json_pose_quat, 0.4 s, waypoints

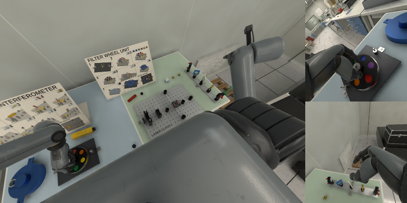R 337 -625 319, 64 -5 -77, -9 -100 -1, 19, tips 17 22 123, 26 71 125, 6 44 75, -13 40 66. L 308 342 61, 1 1 -100, 95 -32 1, 34, tips 17 -21 123, 26 -72 125, 6 -72 125, -13 -41 61. Base. Head -28 60. Camera 110 -32 669, 44 -23 -87, -47 -88 0
{"right": {"position": [0.337, -0.625, 0.319], "rotation": [0.010, 0.939, -0.043, 0.341], "gripper": 0.019, "thumb": [0.017, 0.022, 0.123], "index": [0.026, 0.071, 0.125], "middle": [0.006, 0.044, 0.075], "ring": [-0.013, 0.040, 0.066]}, "left": {"position": [0.308, 0.342, 0.061], "rotation": [0.000, 0.811, 0.585, 0.005], "gripper": 0.034, "thumb": [0.017, -0.021, 0.123], "index": [0.026, -0.072, 0.125], "middle": [0.006, -0.072, 0.125], "ring": [-0.013, -0.041, 0.061]}, "base": [0.000, 0.000, 0.000], "head": [-0.493, 1.053]}

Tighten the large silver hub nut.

{"right": {"position": [0.336, -0.624, 0.319], "index": [0.025, 0.071, 0.125]}, "left": {"position": [0.306, 0.343, 0.062], "rotation": [0.003, 0.474, 0.880, 0.004], "ring": [-0.013, -0.040, 0.066]}}
